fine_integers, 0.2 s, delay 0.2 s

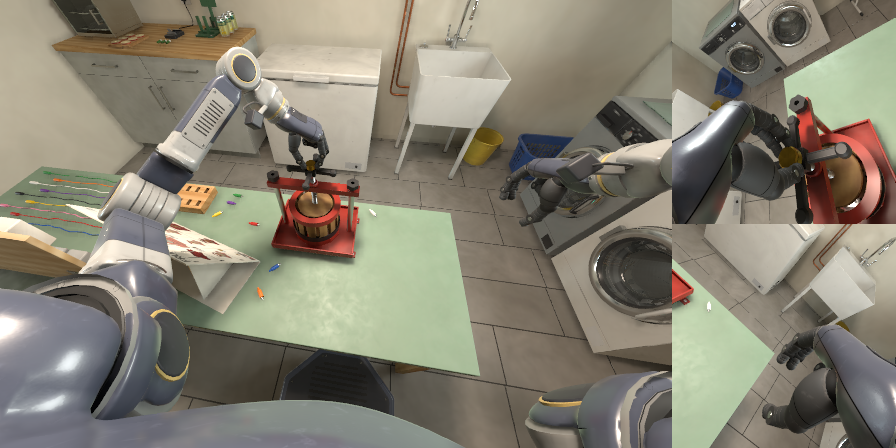R 443 -297 1133, -1 0 -100, 98 18 -1, 51, tips 15 14 125, 23 80 126, 7 80 126, -10 40 66, -22 39 60. L 562 151 1089, 0 0 -100, -26 97 0, 17, tips 21 -31 124, 24 -64 125, 5 -61 124, -10 -43 56, -22 -42 51. Base. Camera 107 11 1470, 58 9 -81, 15 -99 0
44318,-29719,113260,-20135,-24088,84,5080,1521,1393,12453,2319,7970,12593,651,7976,12557,-960,4026,6583,-2153,3884,5958,56244,15088,108852,4117,-31104,43,1713,2101,-3062,12383,2370,-6400,12502,532,-6149,12434,-1011,-4289,5594,-2172,-4162,5098,0,0,0

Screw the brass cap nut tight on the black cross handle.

44307,-29711,113268,-20132,-24087,75,5092,1509,1355,12453,2315,7974,12590,653,7970,12560,-968,3994,6512,-2143,3885,5916,56193,15048,108986,-344,-31342,39,216,1301,-6262,10983,2119,-4641,11829,527,-4873,11790,-1024,-4314,5561,-2134,-4169,5173,-4,25,5
